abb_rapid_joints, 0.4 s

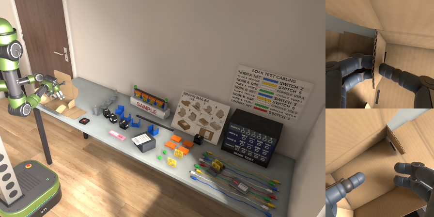R joints -21 -10 113 21 -58 126, 480 -63 107, 34 -7 -94, -43 -90 -9, 43, tips 0 -31 130, 12 30 131, -12 28 131. L joints -17 -4 96 19 -67 100, 504 106 30, 34 27 -90, 10 -96 -25, 0, tips 0 6 127, 12 -9 129, -12 -7 131. Torso joints 708. Base. Camera -584 -1607 1143, 74 41 -54, 52 -85 7
T_ROB_R: MoveAbsJ [-20.5,-10.3,112.7,20.9,-58.3,125.8], vmax, fine, tool0;
T_ROB_R: g_MoveTo 43.1;
T_ROB_R: Set_thumb [0.0,-31.1,129.6];
T_ROB_R: Set_index [11.5,29.9,130.6];
T_ROB_R: Set_middle [-11.5,28.3,130.7];
T_ROB_L: MoveAbsJ [-17.5,-3.6,96.1,18.7,-66.8,99.8], vmax, fine, tool0;
T_ROB_L: g_MoveTo 0.0;
T_ROB_L: Set_thumb [0.0,5.6,126.9];
T_ROB_L: Set_index [11.5,-8.9,129.3];
T_ROB_L: Set_middle [-11.5,-6.9,131.2];
Set_torso [707.7];
Set_base [0.0,0.0,0.0];

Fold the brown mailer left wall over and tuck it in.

T_ROB_R: MoveAbsJ [-14.2,-21.2,109.6,46.7,-40.1,72.3], vmax, fine, tool0;
T_ROB_R: g_MoveTo 39.9;
T_ROB_R: Set_thumb [0.0,-29.3,129.6];
T_ROB_R: Set_index [11.5,28.1,130.5];
T_ROB_R: Set_middle [-11.5,28.2,130.9];
T_ROB_L: MoveAbsJ [-17.5,-3.3,95.0,18.7,-66.9,99.7], vmax, fine, tool0;
T_ROB_L: g_MoveTo 0.2;
T_ROB_L: Set_thumb [0.0,-4.5,121.6];
T_ROB_L: Set_index [11.5,4.0,123.8];
T_ROB_L: Set_middle [-11.5,8.1,118.2];
Set_base [0.0,-0.1,0.0];
